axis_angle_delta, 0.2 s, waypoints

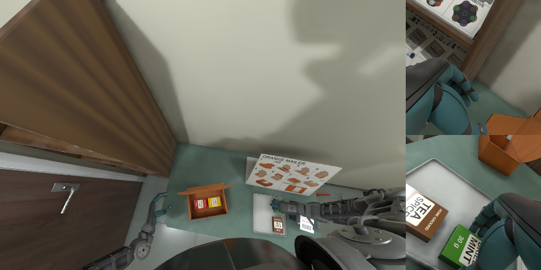R -3 -457 846, -1 -1 -100, 34 94 -1, 55, tips 15 9 124, 21 77 126, 4 81 125, -13 75 122. L 192 178 1007, 31 -81 -50, -93 -37 1, 36, tips 15 -21 125, 21 -72 125, 4 -73 125, -13 -73 122. Base. Head -12 69. Camera 215 -12 1810, 35 -8 -93, -21 -98 0

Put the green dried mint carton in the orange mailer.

right position: 0.2 0.4 -0.3; rotation: 0.89 -0.45 0.01 1.1; gripper: 3.6; thumb: 0.1 1.9 -0.2; index: 0.0 -0.9 -0.2; middle: 0.1 -0.8 -0.1; ring: 0.1 -0.3 -0.1
left position: 0.0 0.1 0.0; thumb: 0.0 0.0 0.0; index: 0.0 0.0 0.0; ring: 0.0 -0.1 0.0
